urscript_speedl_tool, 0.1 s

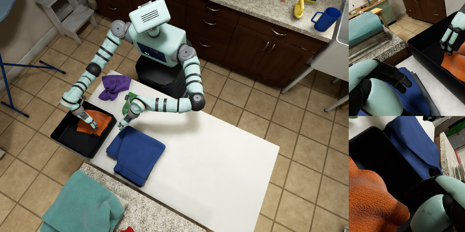R -492 1132 399, -11 99 -13, 77 0 -64, 71, tips 13 -2 104, 18 81 105, 4 81 105. L -281 1070 391, -32 93 20, 52 0 85, 45, tips 13 -10 105, 18 -68 106, 3 -68 106. Base. Camera 2014, 1 93 37, 100 -1 0

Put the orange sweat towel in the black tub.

speedl(in_tool([-0.004, 0.005, -0.014, 0.00, 0.00, 0.00]), a=5) # right
rq_move(30) # right
set_thumb([0.000, 0.000, 0.000]) # right
set_index([0.000, 0.000, 0.000]) # right
set_middle([0.000, 0.000, 0.000]) # right
speedl(in_tool([0.000, 0.000, 0.000, 0.00, 0.00, 0.00]), a=5) # left
rq_move(112) # left
set_thumb([0.000, 0.000, 0.000]) # left
set_index([0.000, 0.000, 0.000]) # left
set_middle([0.000, 0.000, 0.000]) # left
set_base([0.000, 0.000, 0.00])
